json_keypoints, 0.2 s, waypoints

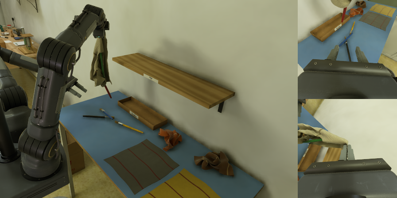R 506 88 541, 57 68 -47, 30 36 88, 2. L 424 221 159, 50 -70 -51, -84 -54 -7, 54. Base. Camera -74 -911 784, 60 64 -48, 75 -66 6
{"right": {"points": [438.3, 6.9, 597.9, 503.0, 84.1, 531.7, 509.6, 92.0, 551.1]}, "left": {"points": [363.9, 305.2, 220.2, 392.4, 200.8, 156.3, 454.7, 241.0, 161.7]}, "base": [0.0, 0.0, 0.000]}

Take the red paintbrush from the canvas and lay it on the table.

{"right": {"points": [438.3, 6.7, 598.0, 503.3, 84.4, 532.8, 509.3, 91.6, 550.4]}, "left": {"points": [381.6, 297.4, 219.4, 411.4, 187.0, 166.4, 476.7, 226.9, 176.1]}}
